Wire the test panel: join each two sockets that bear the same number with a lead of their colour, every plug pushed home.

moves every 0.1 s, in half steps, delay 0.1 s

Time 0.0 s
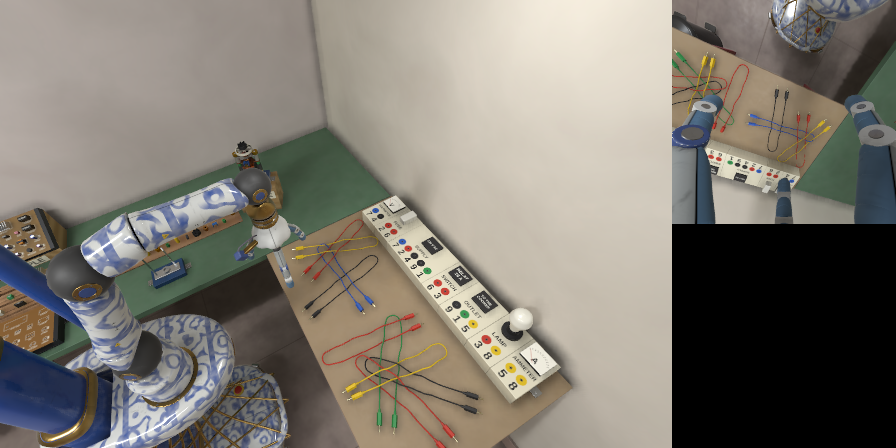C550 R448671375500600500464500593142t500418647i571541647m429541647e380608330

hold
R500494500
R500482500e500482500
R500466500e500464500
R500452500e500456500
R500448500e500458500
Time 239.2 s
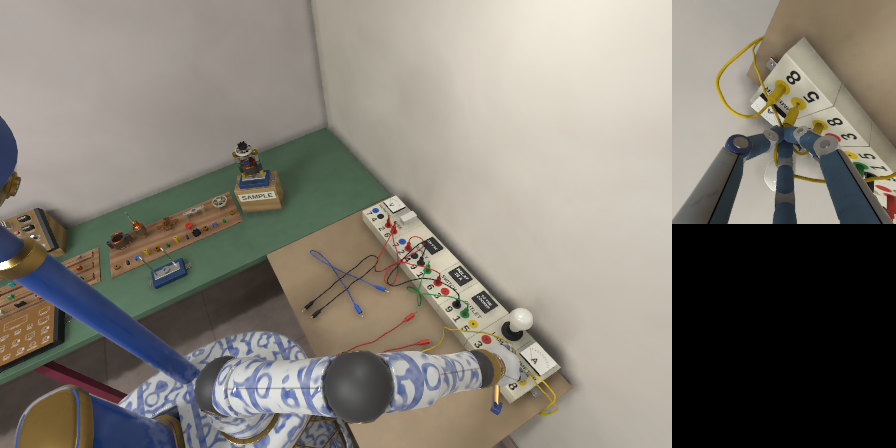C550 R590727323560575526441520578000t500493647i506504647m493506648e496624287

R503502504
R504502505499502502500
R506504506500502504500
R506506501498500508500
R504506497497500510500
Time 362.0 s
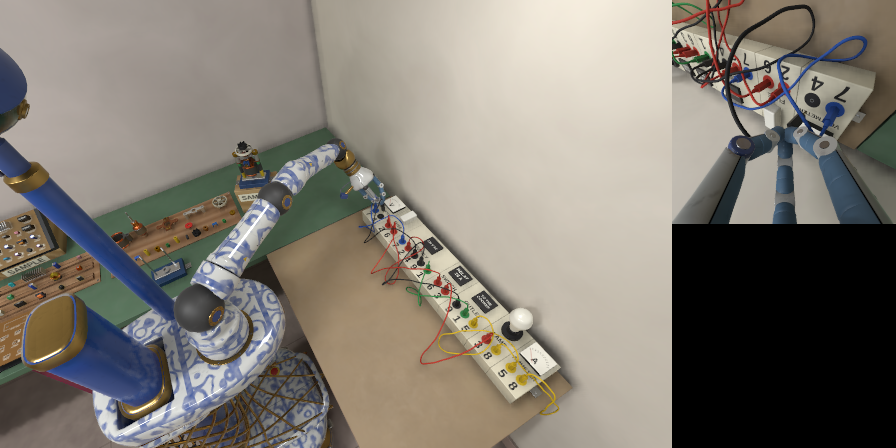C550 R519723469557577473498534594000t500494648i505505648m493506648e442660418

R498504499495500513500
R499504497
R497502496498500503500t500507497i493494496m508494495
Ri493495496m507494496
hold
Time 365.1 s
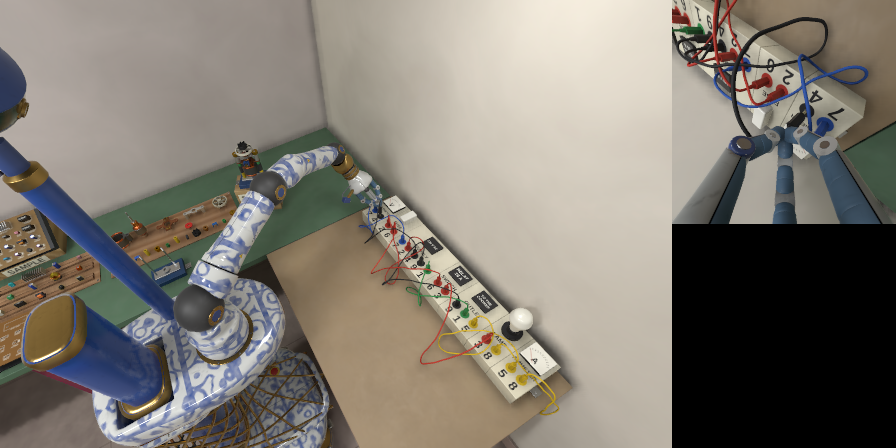C550 R517725468557580481470541586000t500494648i505505648m493506648e440648416

hold
R500500500500498500500
hold
hold
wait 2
R502502501
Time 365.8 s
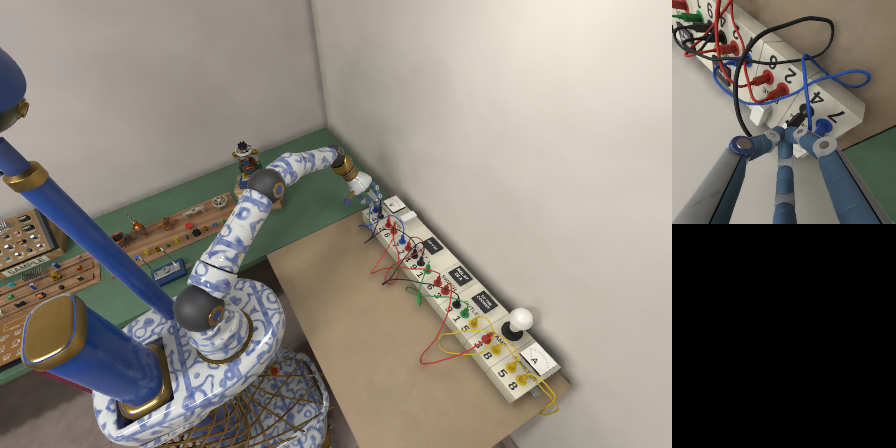C550 R517725468557580484466542584000t500494648i505505648m493506648e439645415

R503504502
R503504502
R503504502
R503506502
R503506502
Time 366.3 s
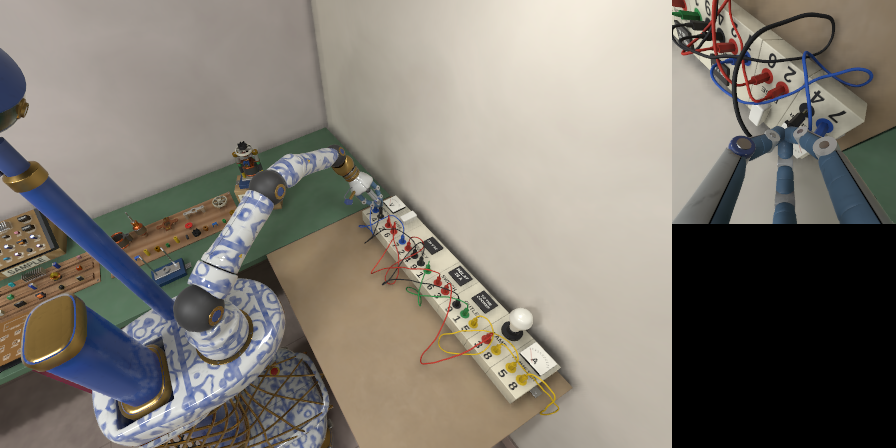C550 R518726469557580484466542584000t500494648i505505648m493506648e440647416

R500508500
R497512498
hold
Rm508494496
Rt500508496i492494495m509494495
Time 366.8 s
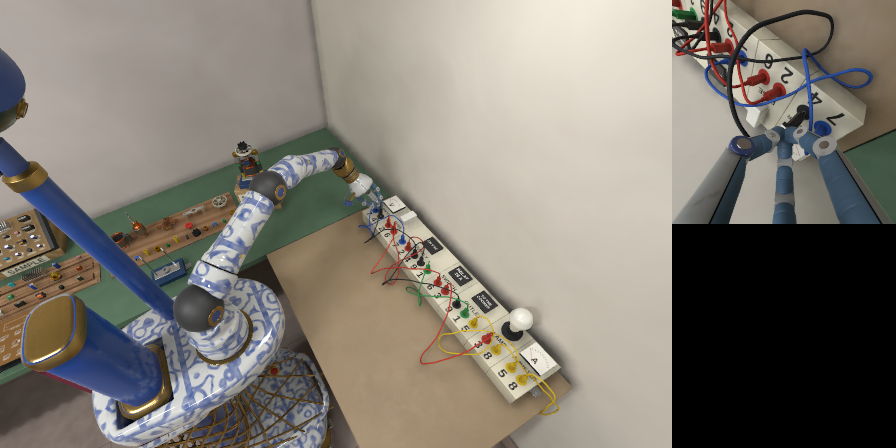C550 R518728469558580484466542584000t500494648i505504648m492506648e440648416

Rm510493495
Rt500509495i491493494m511493494
Rt500510495i490493493m511492493
R501504498t500512494i488492492m513491492
R501508498t500516491i483489488m519488487
R501512498502500501500t500517490i482488487
R500516500
R500514500504500505500
R501514498511502513500m519488487
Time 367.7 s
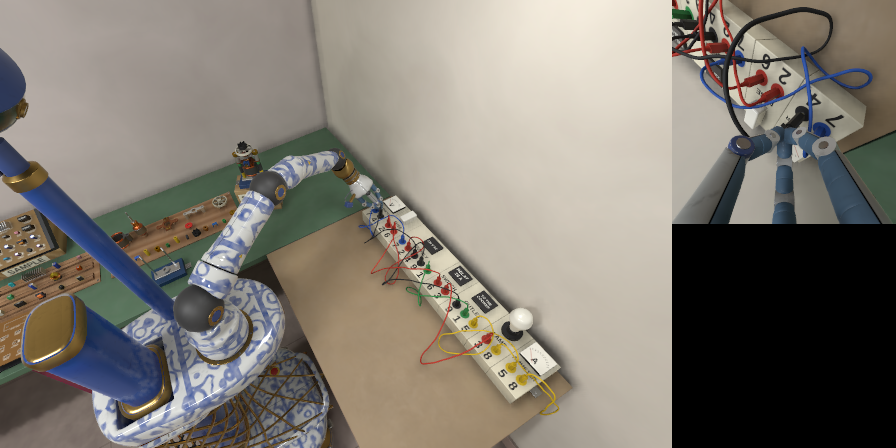C550 R518729469557581485465540585000t500494648i504504647m493505648e441648416

R500514496517504519500
R500514496519504520500
R499518497515504518500
R499524497509502512500
R501528498
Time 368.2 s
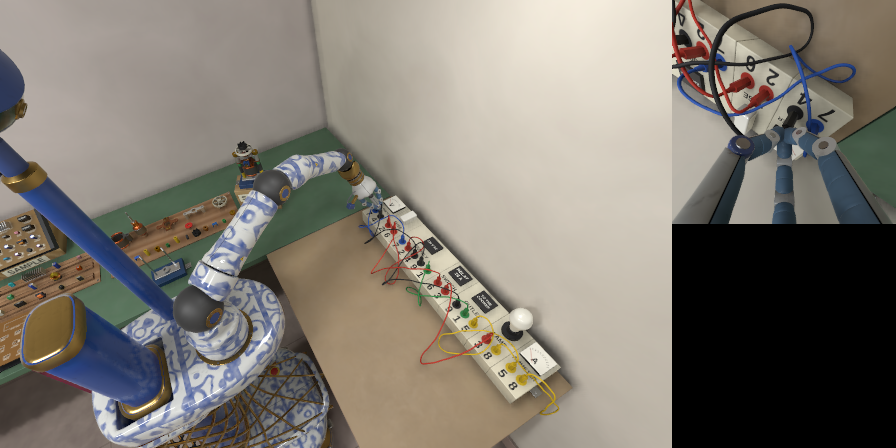C550 R518730469546588495464524590000t500494648i504504647m493504648e445643411

R503530499
R504530500
R503530499
R503530499
hold
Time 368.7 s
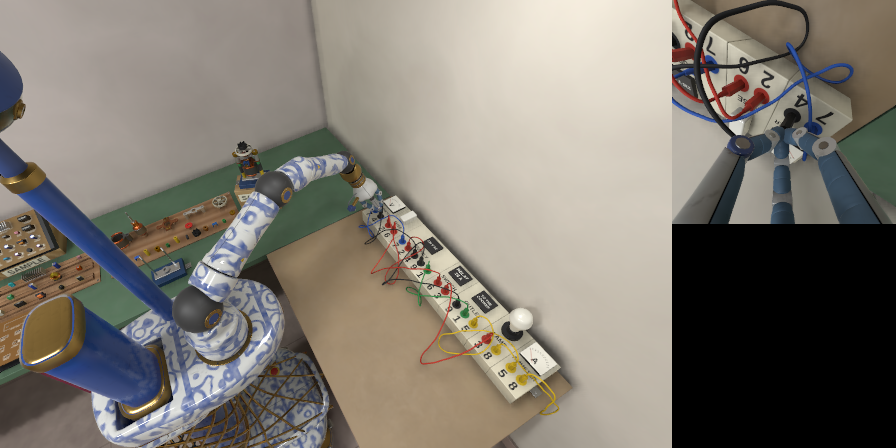C550 R518732469545589497464522591000t500494648i503504647m492501647e446644411

Rt500513494i488491492m515495492
Rt500509496i493494495m510498495
hold
hold
R503516499
R503504499m511498496
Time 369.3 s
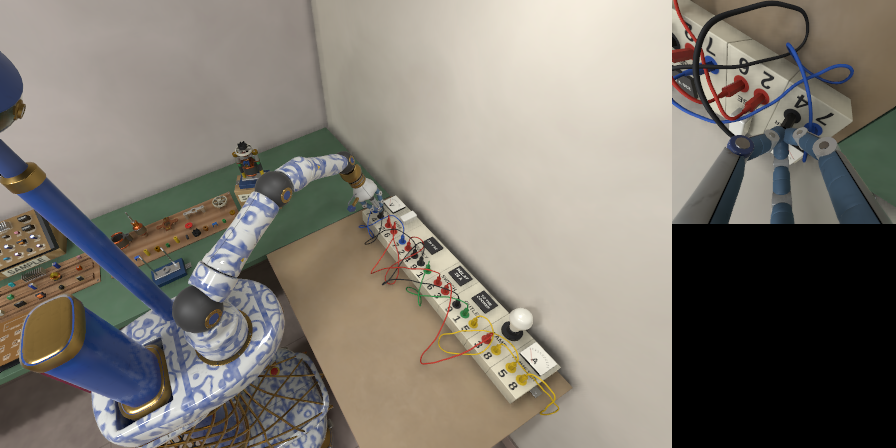C550 R518732468545589497464522591000t500494648i504504647m491501646e446644411

R502500501t500504497i497496496m507500497
R502500501t500495498i506501498m499505499
R500494500t500489499i511504500m493508500
R496486500t500488500i512505501m493508501
R496488500t500491500i511505501m493506501
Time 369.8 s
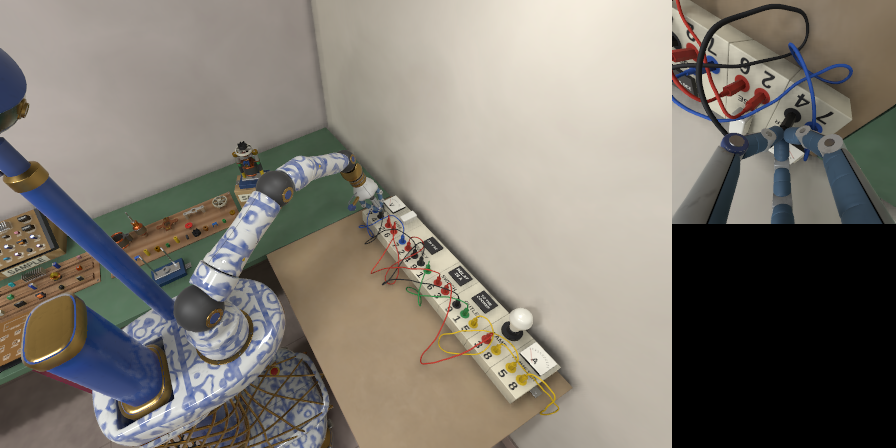C550 R518731469544590496463522590005t500489646i508505645m490505646e447643410

Rt500497500i508504500m497502500
Ri504502500
Rt500501500
Ri500500501
R498498499
R490474497i499500501
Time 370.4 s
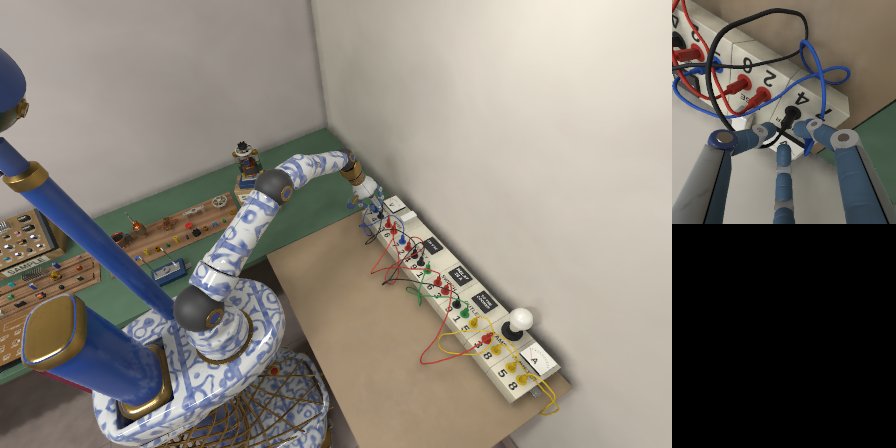C550 R517730469544590496463522590023t500481647i519510646m484509646e446642410

R480446491
R466426479i498499500
R456418464
R448418453
R441422445t500498500i502501499m498501500
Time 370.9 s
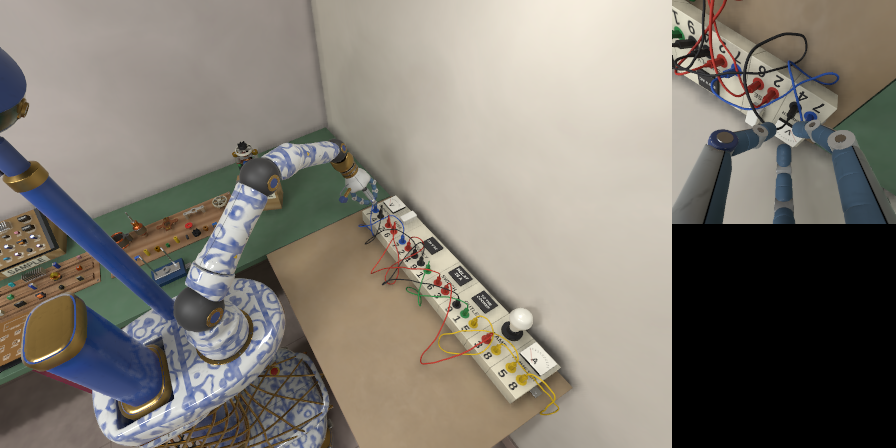C550 R510715464544590497463521590022t500481647i517510647m484509646e440626405

R436428437t500492500i507504499m493504500
R434434434t500487500i511507500m489507500
R430440429t500484500i514508500m485508500
R430448424t500483500i516509500m484509500
R432456428t500487500i513507500m487507500
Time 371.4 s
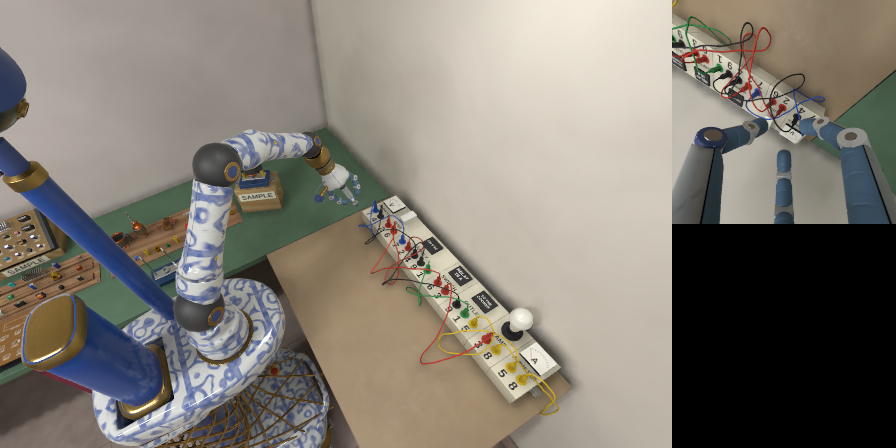C550 R493696447545590497463521591046t500468647i526515646m474515646e426602388

R437462433
R447470443
R459478454i501501500m499501500
R470486467
R479492477
